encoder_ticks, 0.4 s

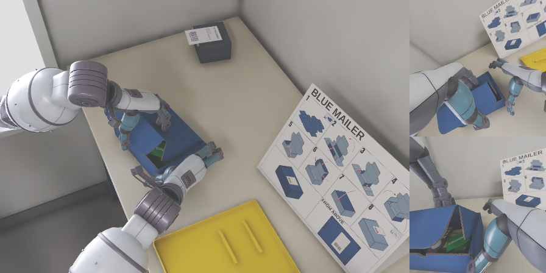R joints 19 14 -10 101 38 -47 28, 705 -85 64, 22 69 -69, 98 -15 16, 119, tips 21 -43 131, 30 158 131, 6 159 133. L joints 45 13 -41 111 9 -103 45, 644 -22 177, -5 -1 -100, -100 -3 5, 96, tips 21 0 153, 30 -116 155, 5 -116 155. Torso joints 554. Base. Camera 290 -752 1141, 38 51 -77, 80 -60 0
2259,2210,1932,3198,2484,1516,2372,119,21,-43,131,30,158,131,6,159,133,2555,2194,1586,3310,2153,878,2560,96,21,0,153,30,-116,155,5,-116,155,554,0,0,2048

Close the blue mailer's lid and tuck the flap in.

2365,2262,1874,3104,2662,1393,2282,119,22,-44,130,30,159,130,6,160,131,2555,2194,1587,3311,2155,877,2561,96,21,0,153,30,-116,155,6,-115,155,554,0,0,2048
